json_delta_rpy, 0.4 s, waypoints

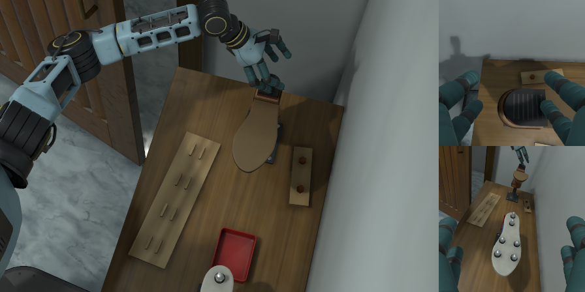R 493 -77 411, -14 92 -36, 93 25 26, 112, tips 19 -66 131, 19 66 131, -19 66 131, -19 -66 131. L 421 692 291, 67 12 -73, 18 -98 0, 67, tips 19 42 131, 19 -42 131, -19 -42 131, -19 42 131. Base. Camera 602 -181 1706, -14 41 -90, 92 39 3

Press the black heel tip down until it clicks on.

{"right": {"position": {"x": 0.2, "y": 0.1, "z": -0.1}}, "left": {"position": {"x": -3.3, "y": 22.6, "z": -8.5}, "rotation": {"roll": 0.1, "pitch": 0.0, "yaw": 0.1}, "thumb": {"thumb_x": 0.0, "thumb_y": 0.2, "thumb_z": 0.0}, "index": {"index_x": 0.0, "index_y": -0.1, "index_z": 0.0}, "middle": {"middle_x": 0.0, "middle_y": -0.4, "middle_z": 0.0}, "ring": {"ring_x": 0.0, "ring_y": -0.2, "ring_z": 0.0}}, "base": {"forward": -0.2, "left": 0.1, "turn_left": 0.0}}
